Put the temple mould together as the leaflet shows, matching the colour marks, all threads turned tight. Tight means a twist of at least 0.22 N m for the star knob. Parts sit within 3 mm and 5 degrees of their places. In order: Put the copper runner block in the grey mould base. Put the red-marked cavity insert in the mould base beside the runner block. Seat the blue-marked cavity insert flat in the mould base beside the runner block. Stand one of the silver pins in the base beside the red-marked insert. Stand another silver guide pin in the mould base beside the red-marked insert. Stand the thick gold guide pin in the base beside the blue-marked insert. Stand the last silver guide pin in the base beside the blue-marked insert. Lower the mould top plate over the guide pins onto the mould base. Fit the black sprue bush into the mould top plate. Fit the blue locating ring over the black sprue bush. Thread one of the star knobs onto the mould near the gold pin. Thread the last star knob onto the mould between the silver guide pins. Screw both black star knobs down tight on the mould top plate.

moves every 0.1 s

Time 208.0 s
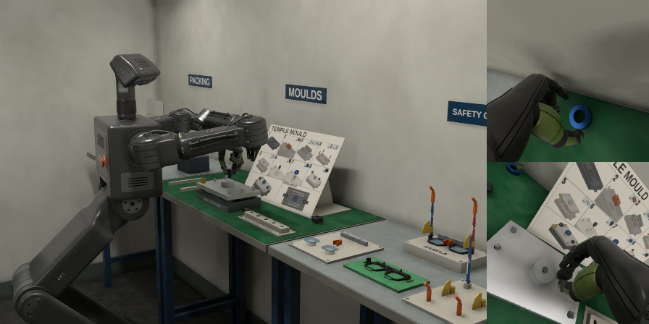C511 R483617781499600499585501553016t514531624i525562626m507562625r489543556l478542551e505568703 L513635881501600500483500402039t515491624i515416625m506457575r490460566l479461560e431580849

R491503516 L500498498
L500498498
R499499499t503517494i497489496
hold
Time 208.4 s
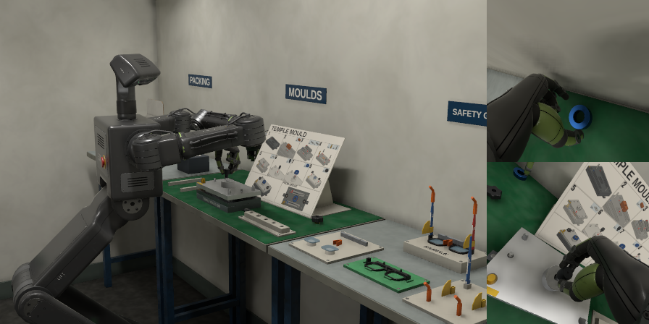C511 R481618786500600499585501553016t514531624i524562626m507562625r489543556l478542551e503568708 L513635881501600500483500402039t515491624i515416625m506457575r490460566l479461560e432580849

hold
hold
hold
R499499497 L498498499
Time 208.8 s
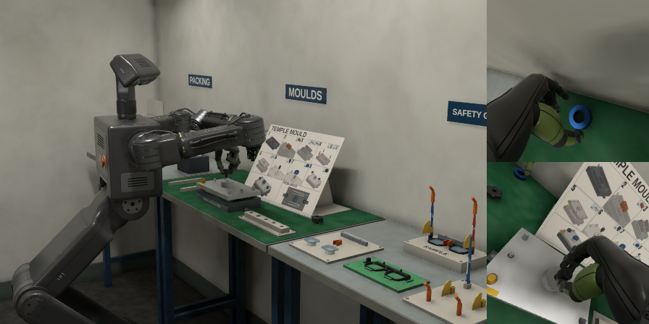C511 R481618786500600500585501553016t514531624i523562625m507562625r489543556l478542551e503569708 L513635881501600500483500402039t515491624i515416625m506457575r490460566l479461560e432580849

hold
R499498498
hold
hold
R499499499501500499500
